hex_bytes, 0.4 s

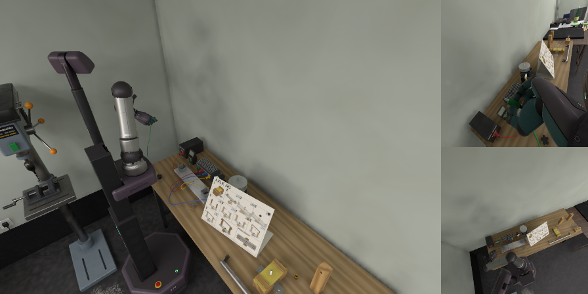R -484 749 1425, 43 67 60, 78 6 -62, 1, tips 19 34 106, 19 57 107, 6 45 63, -10 43 56, -22 42 51. Base. Camera 1229, -2 57 82, 100 3 0

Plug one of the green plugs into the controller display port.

638BEB98770480674DFFF800800800800800800800800800800800800800800800800800800
